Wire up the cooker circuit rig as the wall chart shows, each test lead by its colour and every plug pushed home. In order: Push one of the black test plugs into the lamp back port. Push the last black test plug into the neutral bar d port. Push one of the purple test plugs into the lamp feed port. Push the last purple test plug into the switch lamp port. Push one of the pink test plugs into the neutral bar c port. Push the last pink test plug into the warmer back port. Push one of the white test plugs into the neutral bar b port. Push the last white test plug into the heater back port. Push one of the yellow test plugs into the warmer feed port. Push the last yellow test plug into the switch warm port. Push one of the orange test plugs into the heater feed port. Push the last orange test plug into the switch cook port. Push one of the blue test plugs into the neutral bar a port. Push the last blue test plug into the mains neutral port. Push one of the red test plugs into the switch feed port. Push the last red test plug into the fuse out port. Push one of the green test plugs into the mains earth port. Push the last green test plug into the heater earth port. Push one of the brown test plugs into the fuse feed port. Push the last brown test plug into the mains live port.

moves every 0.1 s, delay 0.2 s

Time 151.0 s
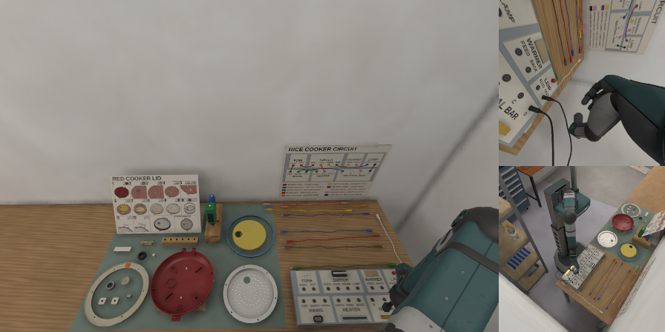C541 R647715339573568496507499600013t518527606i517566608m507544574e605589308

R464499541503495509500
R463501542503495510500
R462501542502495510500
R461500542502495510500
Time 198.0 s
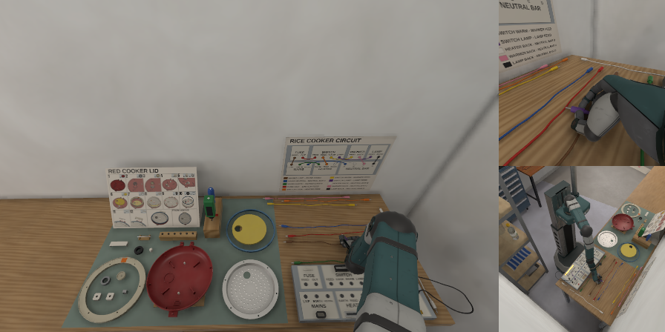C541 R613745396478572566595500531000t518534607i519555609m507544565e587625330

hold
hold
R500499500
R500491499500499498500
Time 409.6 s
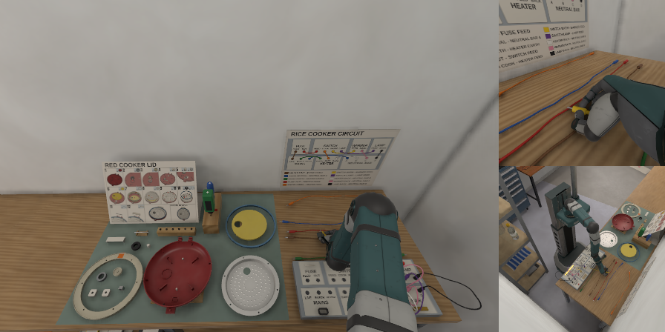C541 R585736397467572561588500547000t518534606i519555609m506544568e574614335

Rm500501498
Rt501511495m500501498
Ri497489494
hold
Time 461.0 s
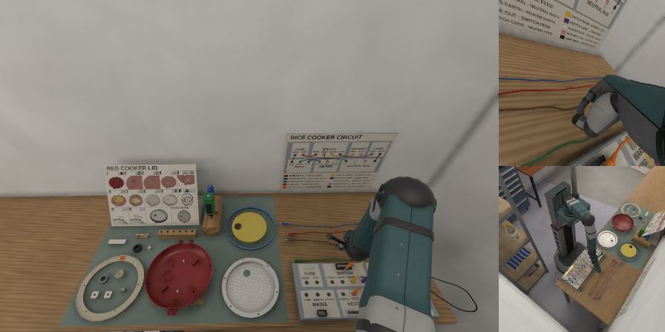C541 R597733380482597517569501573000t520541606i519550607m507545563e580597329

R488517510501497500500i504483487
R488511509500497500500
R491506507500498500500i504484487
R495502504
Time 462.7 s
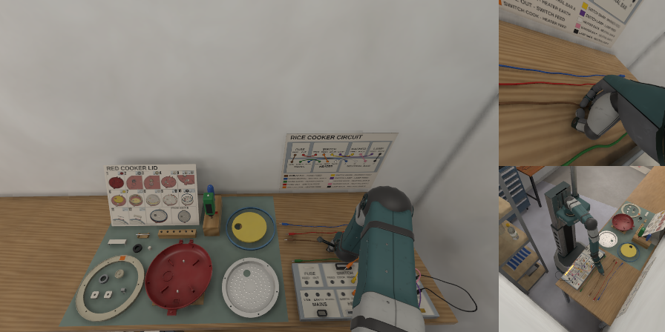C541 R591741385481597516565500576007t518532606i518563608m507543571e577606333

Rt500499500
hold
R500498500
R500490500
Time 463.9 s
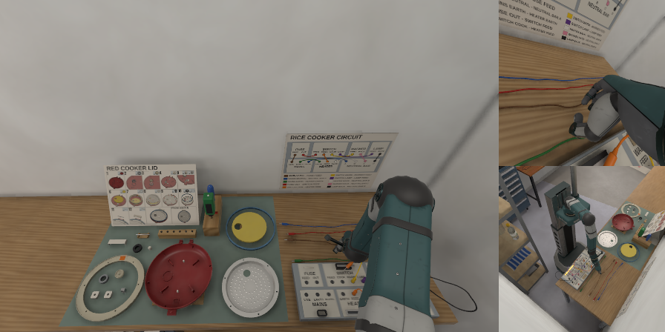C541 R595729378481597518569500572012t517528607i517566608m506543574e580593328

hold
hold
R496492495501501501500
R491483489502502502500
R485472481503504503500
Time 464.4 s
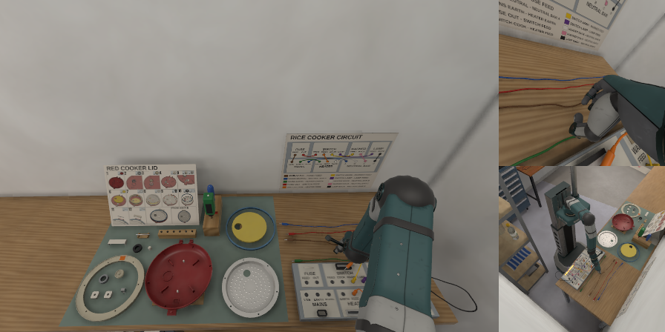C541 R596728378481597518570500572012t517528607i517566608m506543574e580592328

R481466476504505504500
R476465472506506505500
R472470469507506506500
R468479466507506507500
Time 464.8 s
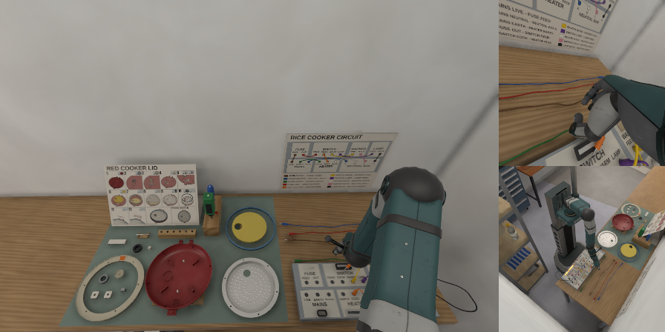C541 R589716370478594525574499567012t517528607i517566608m506543574e576579323

R466488464507507508500
R466494466508506509500
R470497470507505508500
R477498478505503506500
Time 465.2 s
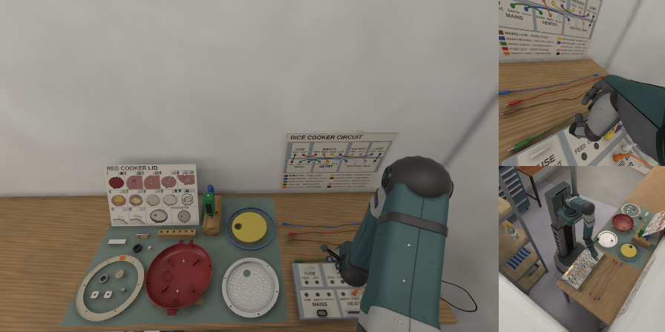C541 R576708356472589537580500560012t517528607i517566608m506543574e571575323

R485499486503502504500
R492500494
hold
hold
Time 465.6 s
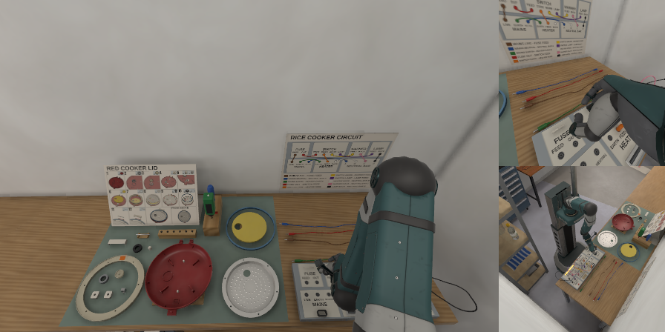C541 R568707348467584544582502557012t517528607i517566608m506543574e569578325

hold
R500500500
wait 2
R505500501499497496500
R510499503497494492500
R514497505495492488500
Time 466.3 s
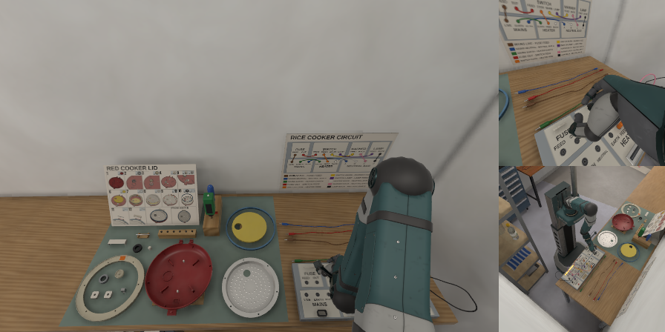C541 R568707348467584543582502557012t517528607i517566608m506543574e570578325

R517497505494490487500
R518497505494489485500
R519497505494488485500
R519497505493488486500
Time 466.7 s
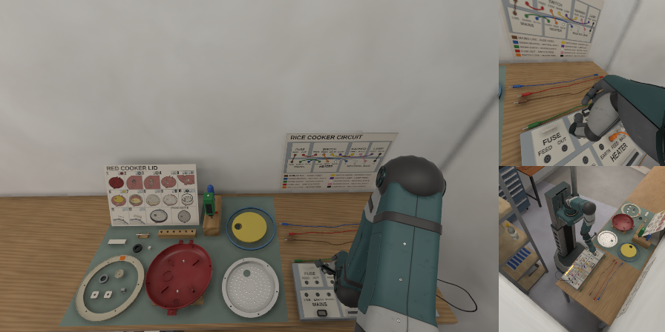C541 R574706349478591534574493567012t517528607i517566608m506543574e572574321

R518497505493488486500
R518498505493488486500
R518498505493488486500
R518498505493488487500
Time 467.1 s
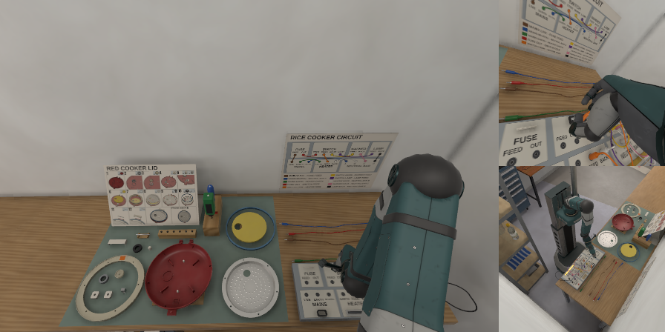C541 R582705351493597522558486580012t517528607i517566608m506543574e574570318

R518498505493488487500
R518498505493488487500
R517498505493488487500
R517498505493487487500
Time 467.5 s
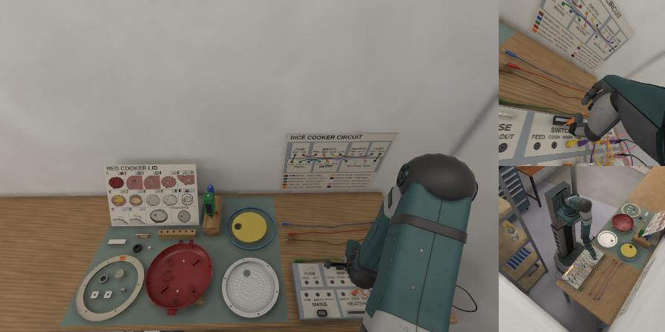C541 R590705353509599512541486590012t517528607i517566608m506543574e576568316

R517498504492487487500
R518498504492487487500
R518498505493488488500
R516499504493488489500
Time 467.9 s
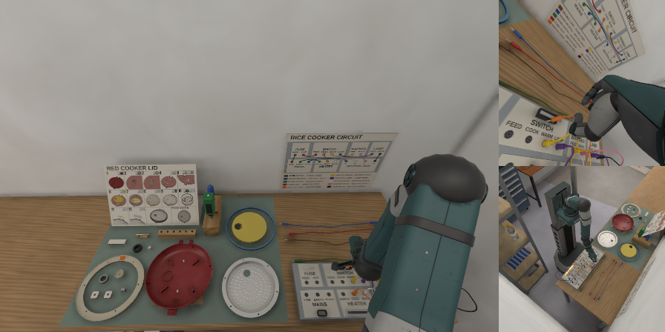C541 R598704355526596504521490597012t517528607i517566608m506543574e577567314

R515499504493489489500
R511499502495492492500
R507499501497495495500
hold
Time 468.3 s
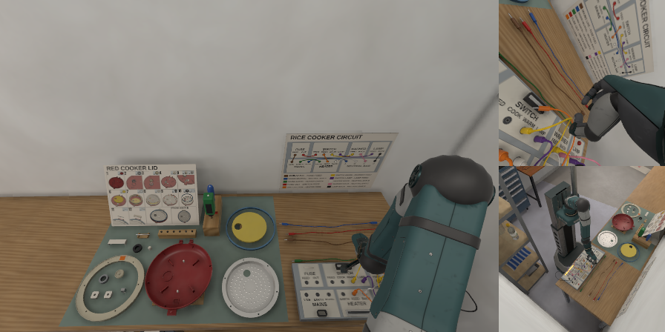C541 R605703356541591500503498600012t517528607i517566608m506543574e579567313

R501500500500499499500
hold
hold
R500500500
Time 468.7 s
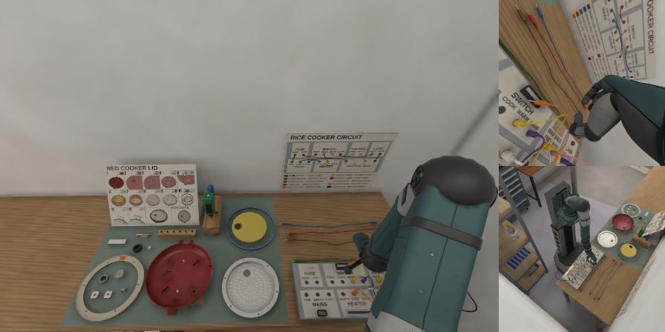C541 R606703356544590500500500600012t517528607i517566608m506543574e579567313

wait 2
R498508501498496498500
R496517501495492496500
R494526502493488494500
R492531502492486492500
R491534501492485492500
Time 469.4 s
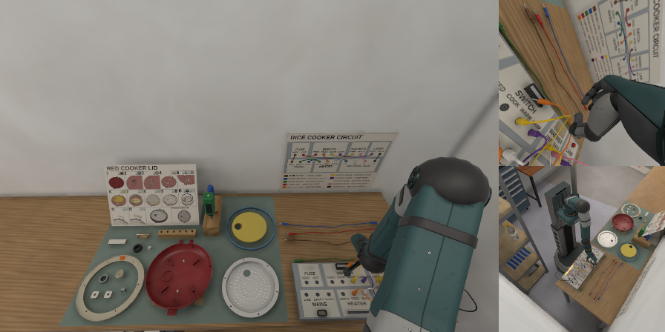C541 R606708357547588500492505600012t517528607i517566608m506543574e580572317

R491533501492485492500
R493530501495489494500
R496527501497494497500
R497521500499497499500
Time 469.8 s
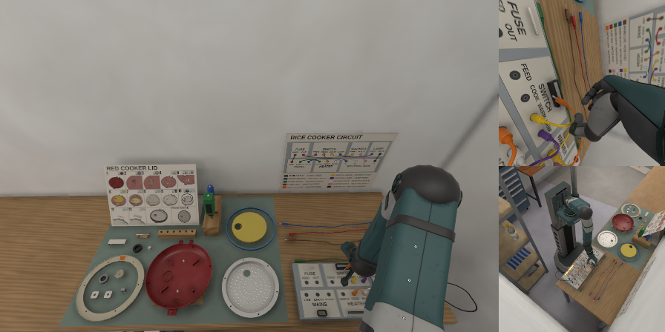C541 R603721357557582501473518594012t517528607i517566608m506543574e580584324

R498514500
R499507500500500500500
Rt502500499
hold
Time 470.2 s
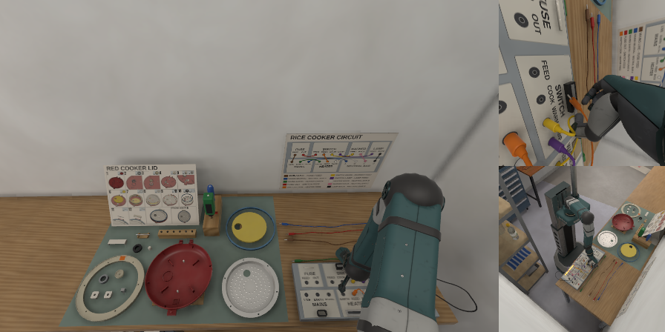C541 R602729357558581502469520593012t516528607i517566608m506543574e581590327

Rt502505500i501495500
Rt501504500
hold
Rt500502500i500495500
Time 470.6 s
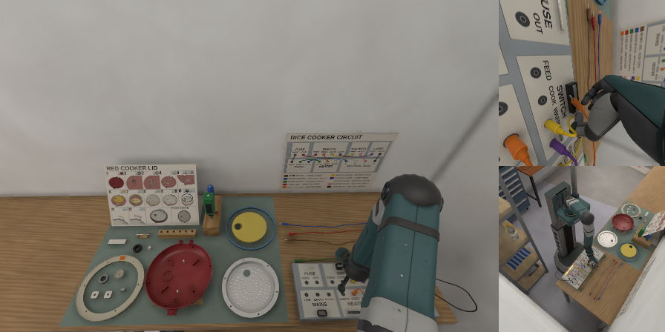C541 R602729357558581501470520593007t518531606i518563608m506543574e581590327

Ri500495500
Rt500502500i500495500
Rt501503500i501495500
Rt501503500i501495500
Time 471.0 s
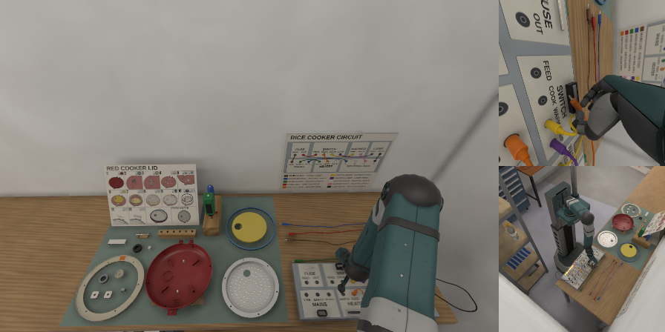C541 R602729357558581501470520593002t517533606i518558608m506543574e581590327

Rt501503500i501495499
Rt500500499i500498498
Rt501504498i501495497m500500499
Rt501506497i501494497m501500497
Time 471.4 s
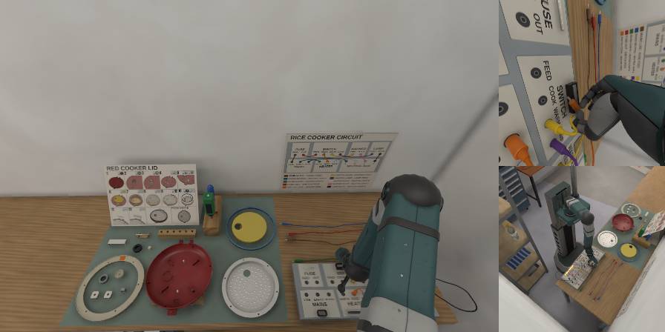C541 R602729357558581501470520593000t517534607i519555609m506543574e581590327

hold
Rm500500497
Rm500500497
Ri501494497m500500497
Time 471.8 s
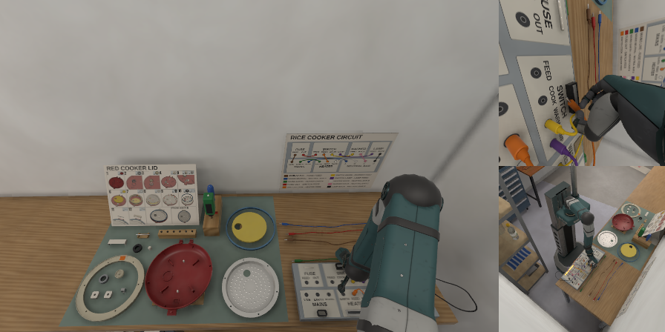C541 R602729357558581501470520593000t517534607i519555608m506543570e581590327

hold
Rm500500497
hold
hold
Rt501507497m500500497
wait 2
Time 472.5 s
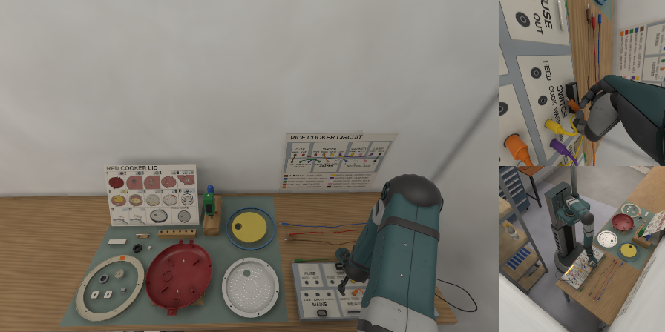C541 R602729357558581501470520593000t517534607i519554609m506543566e581590327

R500491500m500501499
R500481500501501500500
R503470500505504500500
R505462499509507501500
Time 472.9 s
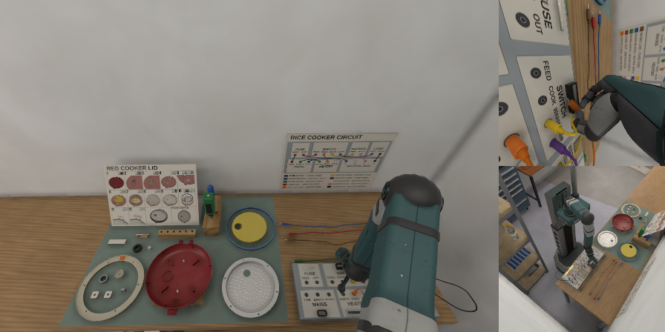C541 R602727357558581502470520593000t517534607i519555609m507544563e580587325

R508457500512509502500
R509457499513510502500
R510456499514511502500
R510454499514510503500
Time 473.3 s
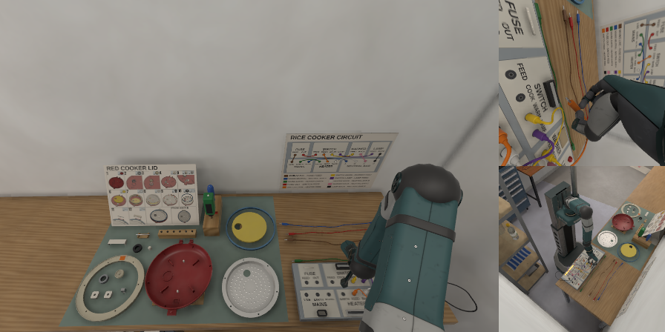C541 R604711358557582507479507598000t517534607i519555609m506544563e579574319

R510451499512510503500
R510449499510509503500
R510448499508508504500
R510448499506507504500
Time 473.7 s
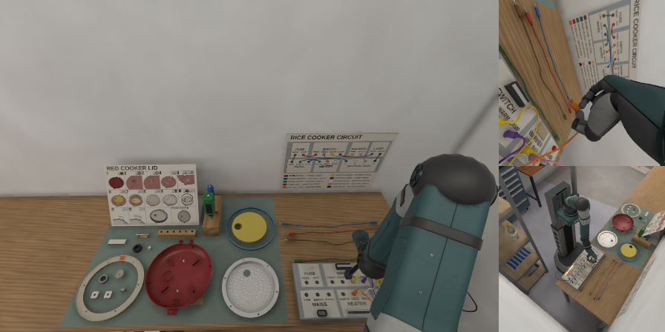C541 R608691358555582514494487599000t517534607i519555609m506544563e576560307

R510448498505507504500
R509449498505506504500
R508453499504506504500
R507458499504505503500
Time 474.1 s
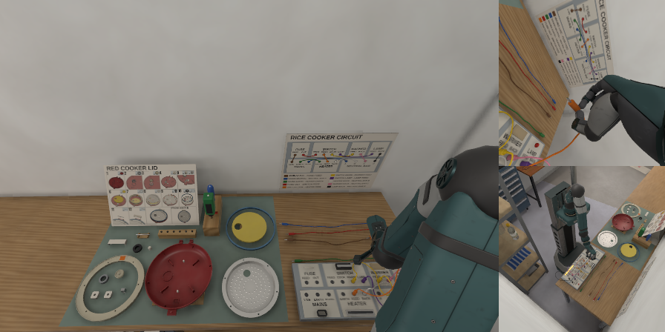C541 R611669357552584516505478597000t517534607i519555609m506544563e568546290

R506469499503503502500
R504481499502502501500
R503491500
hold
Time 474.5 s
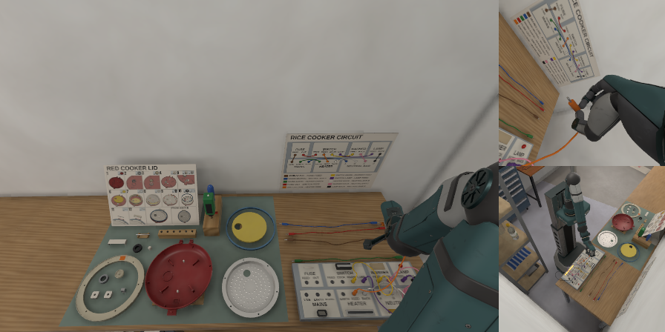C541 R613654357549585517512474596000t517534607i519555609m506544563e562540280

hold
hold
hold
R488502503500499503500
R475503506501498506500t501506497m500501500
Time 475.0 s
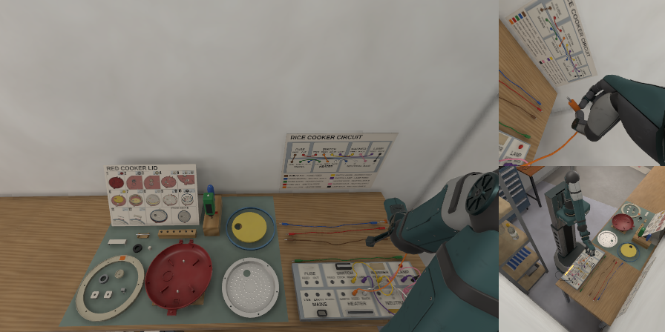C541 R614652357549585517512473596000t517534607i519555609m506544563e561540279

R462504509502497508500
R453505511502496510500
R449507512501496512500i501495497
R448510513501496513500t501505497
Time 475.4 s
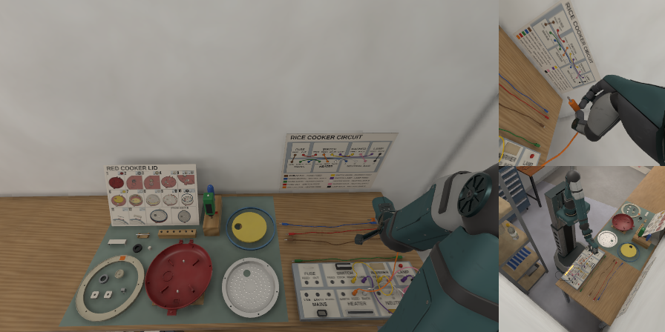C541 R600654360539590521511473596001t517534607i519554609m506545563e558539279

R451517515500498514500m500500501
R457526516499500515500
R470536517498504516500
R484544516498508516500
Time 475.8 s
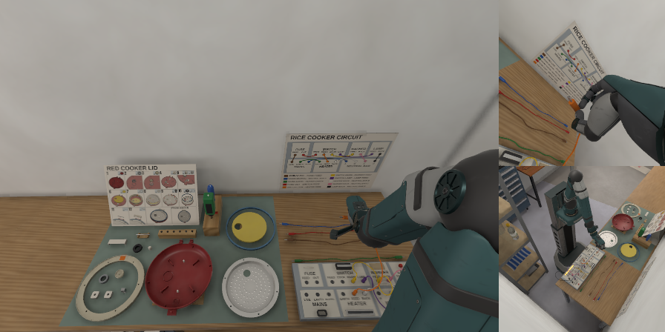C541 R580661366521595522514475596001t518534607i520555609m506545563e556541285

R497548514497511515500
R505549513497513514500
R508550512497513513500
R509550511497513513500
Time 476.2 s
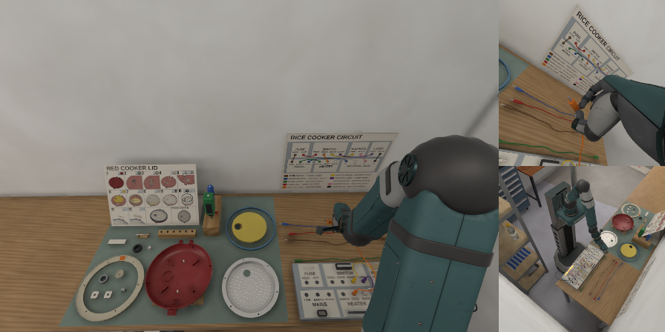C541 R577681372502599516532484593001t518534607i520555609m506545564e561552304

R509550511497513512500
R509549510498512511500
R507547508498509508500
R504544506499506505500
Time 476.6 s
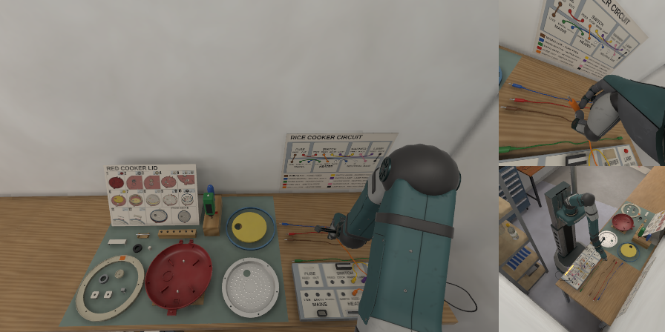C541 R580702376487598513551495586001t518534607i520555609m506545564e567568319

R501540505500503503500
R498538503500502502500
R497535502
R497534502500499500500
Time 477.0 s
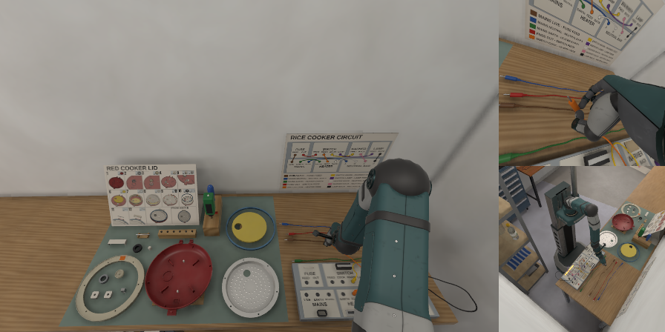C541 R580720379482598512556500583001t518534607i520555609m506545564e570583328

R497533502
R496532503500499500500
R493527505500498500500
R490522506500497500500
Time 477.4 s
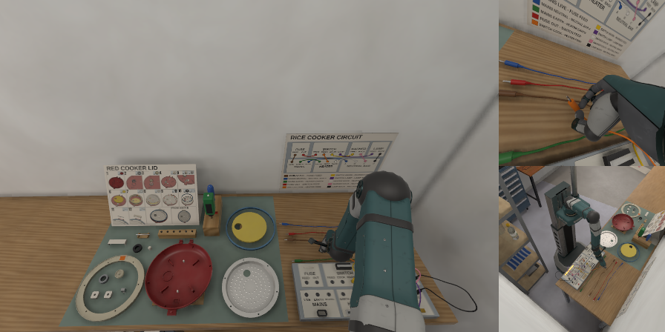C541 R578734380482598512556501583001t518534607i520555609m506545564e570596333

R490514506501497500500
R492508505501498500500
R495503502
R498501501t500504499m500499501
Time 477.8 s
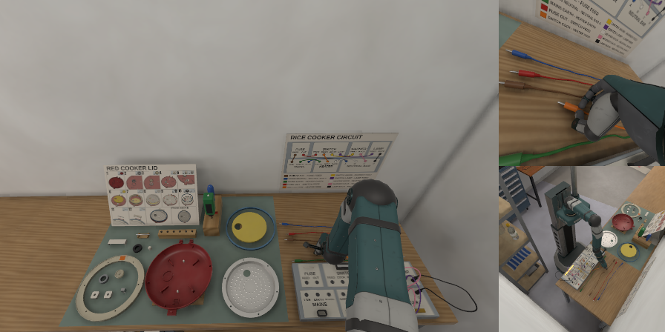C541 R575741382482598511553500585000t518535606i520553608m506545564e568603335

Ri500496498
hold
Rt500503499i500497499
Rt500501499i500499499
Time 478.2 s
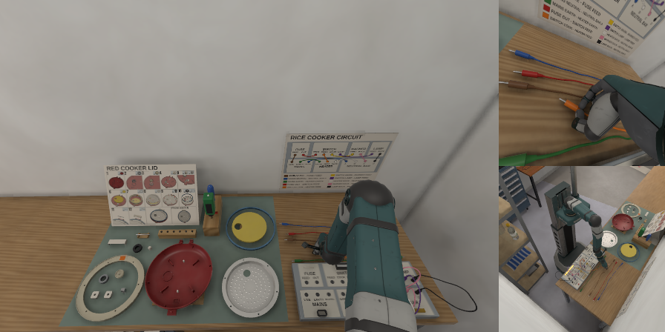C541 R574741382481598512552500585000t518535607i519553608m506544565e568603336

Rt500499500i500501500
Rt500496500i500504500
R500500500t500494500i500506500
Rt500492501i499512500m500499504
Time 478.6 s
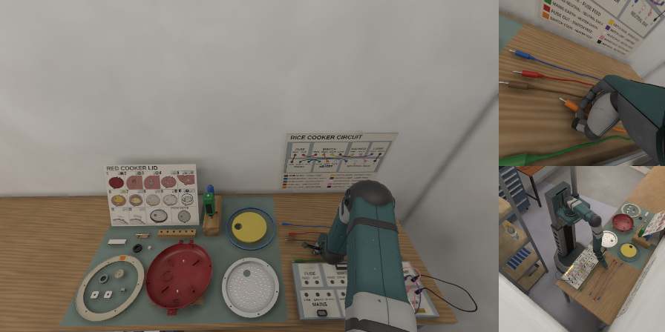C541 R574741382481598511552500585000t518534607i519554608m506544565e568603336

Rt500496500m500500506
Rm500500506
Ri499502500m500500505
Rm500500504
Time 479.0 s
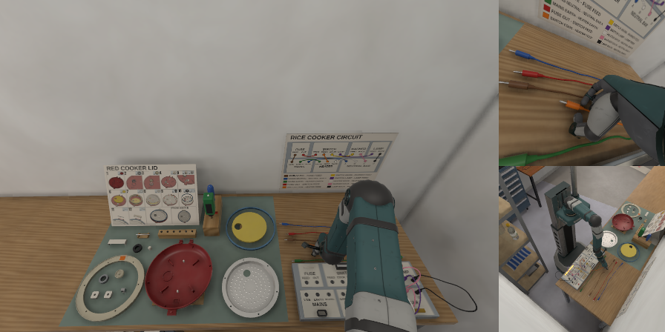C541 R574741382481598512552500585012t518528607i518566608m506544570e568603336

hold
hold
R500498500
R500490500
R502482498500501500500
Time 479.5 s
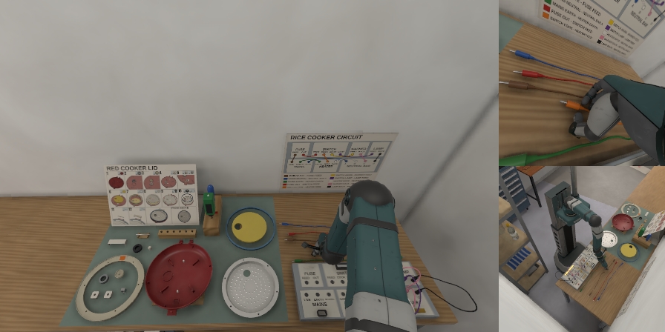C541 R574741382481598512552500585012t518528607i517566608m506544574e568603336

R506477491501504501500
R510476485501506502500
R510481486501507502500
R508488490501505502500
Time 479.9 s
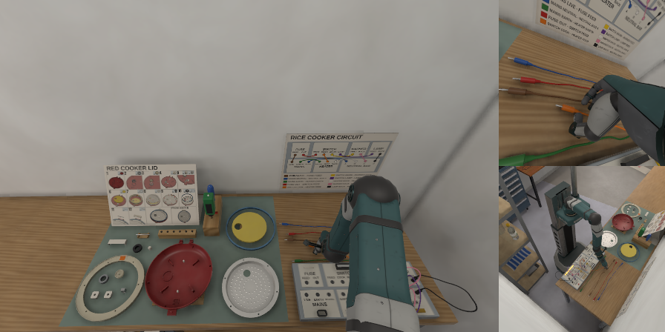C541 R575733380481597513555500583012t518528607i517566608m506544574e569595333

R504495495
hold
hold
hold
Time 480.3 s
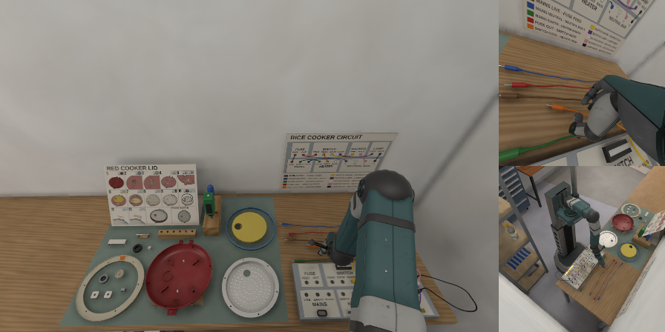C541 R578729377480597515560500580012t518528607i517566608m506544574e570591331

hold
R498502502500497498500
R496504504499494496500
R494506507498490494500
R492507510498487492500
R491508511498486491500
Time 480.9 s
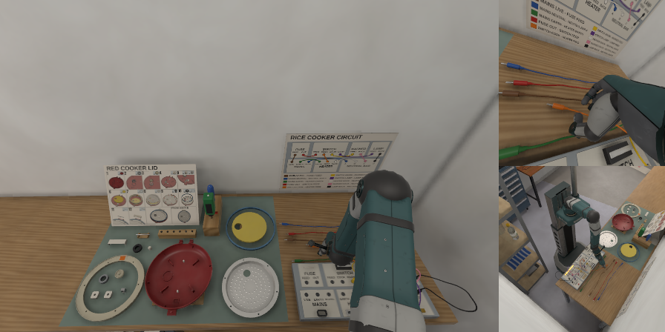C541 R577730378482598513555499583012t518528607i517566608m506544574e569593332

R490509510498486491500
R490509510498486491500
R491509510499486491500
R493513507499489493500
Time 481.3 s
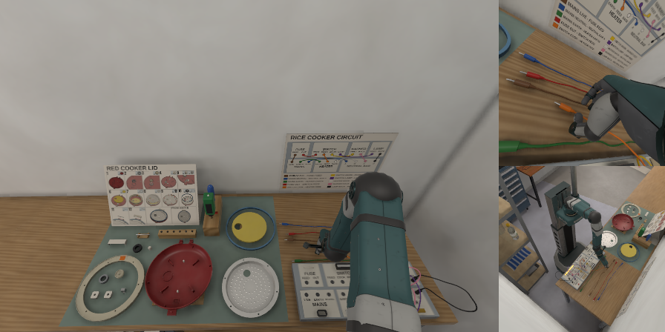C541 R574734382493599508537496593012t518528607i517566608m506544574e566597334

R495515505499493495500
R497514503500496498500
R498511501
hold
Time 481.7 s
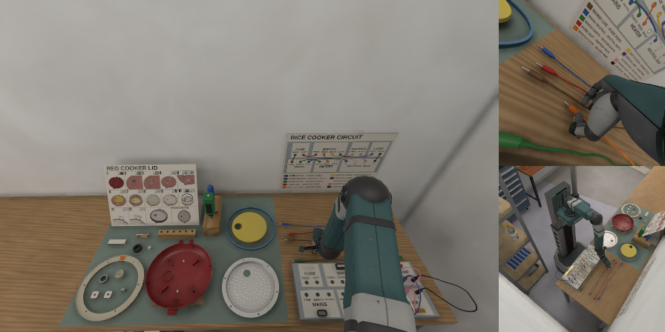C541 R572739384501600505523494597012t518528607i517566608m506544574e564602336

R500502500500500500500
hold
Rt500505500i501495500
hold
R500499500i500495500
